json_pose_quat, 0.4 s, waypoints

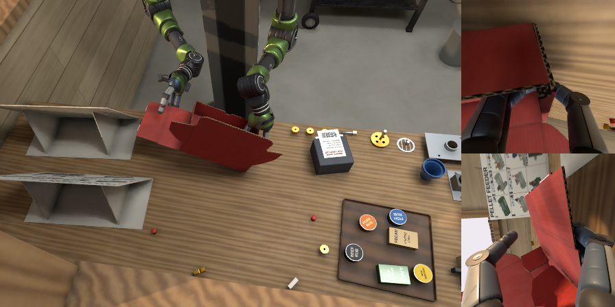R 458 -193 148, 86 -33 -38, -40 -2 -91, 67, tips 0 -42 146, 12 41 146, -12 42 147. L 512 119 34, 41 -28 -87, 26 95 -18, 4, tips 0 12 145, 12 -12 146, -12 -7 145. Base. Camera 1144 141 1057, -50 -8 -86, -8 100 -4
{"right": {"position": [0.458, -0.193, 0.148], "rotation": [0.278, -0.523, 0.644, -0.484], "gripper": 0.067, "thumb": [0.000, -0.042, 0.146], "index": [0.012, 0.041, 0.146], "middle": [-0.012, 0.042, 0.147]}, "left": {"position": [0.512, 0.119, 0.034], "rotation": [0.228, 0.105, 0.960, -0.120], "gripper": 0.004, "thumb": [0.000, 0.012, 0.145], "index": [0.012, -0.012, 0.146], "middle": [-0.012, -0.007, 0.145]}, "base": [0.000, 0.000, 0.000]}

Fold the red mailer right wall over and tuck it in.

{"right": {"position": [0.453, -0.196, 0.136], "rotation": [0.170, -0.568, 0.593, -0.545], "gripper": 0.066, "thumb": [0.000, -0.041, 0.146], "index": [0.012, 0.041, 0.147], "middle": [-0.012, 0.040, 0.147]}, "left": {"rotation": [0.229, 0.107, 0.960, -0.118], "gripper": 0.000, "thumb": [0.000, -0.013, 0.130], "index": [0.012, 0.010, 0.136], "middle": [-0.012, 0.000, 0.142]}}
